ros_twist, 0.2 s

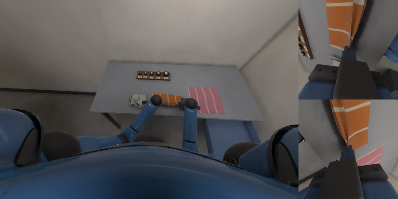R 487 -241 840, 44 -3 -90, 90 -5 44, 3. L 498 -28 841, 43 -2 -90, -90 5 -44, 4. Base. Camera 96 4 1586, 50 3 -87, 6 -100 0

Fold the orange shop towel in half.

right_twist: {linear: {x: -0.072, y: 0.002, z: -0.056}, angular: {x: 0.02, y: -0.14, z: 0.00}}
right_gripper: {position: 0.003}
left_twist: {linear: {x: -0.065, y: 0.004, z: -0.061}, angular: {x: -0.01, y: -0.11, z: 0.00}}
left_gripper: {position: 0.005}
cmd_vel: {linear: {x: 0.000, y: 0.000}, angular: {z: 0.00}}
